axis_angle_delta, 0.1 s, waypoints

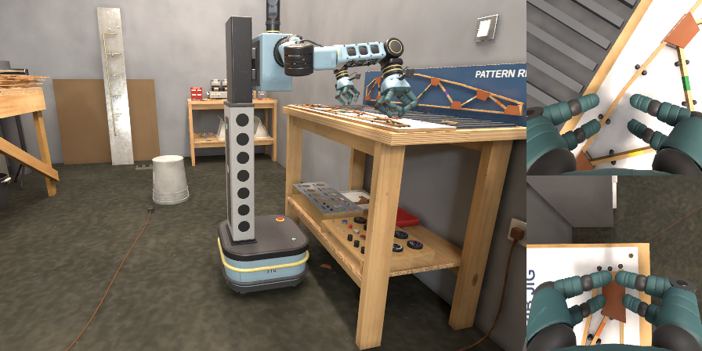R 303 -604 890, 0 -42 -91, -100 0 0, 3, tips 19 -10 107, 19 9 105, -19 17 110, -19 -19 110. L 438 -37 890, 20 -35 -92, -86 -51 1, 33, tips 19 25 109, 19 -24 109, -19 -25 109, -19 24 109. Base. Camera -357 -1500 998, 23 93 -28, 97 -24 0

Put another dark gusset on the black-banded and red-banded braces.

right position: 0.0 0.0 0.0; gripper: 0.2; index: 0.0 0.0 0.0; middle: 0.0 -0.9 -0.5; ring: 0.0 0.9 -0.5
left position: 11.9 4.8 0.0; rotation: -0.01 -0.04 1.00 28.1; gripper: 3.3; thumb: 0.0 0.0 0.0; middle: 0.0 0.0 0.0; ring: 0.0 0.0 -0.1
base: 0.0 0.1 0.0
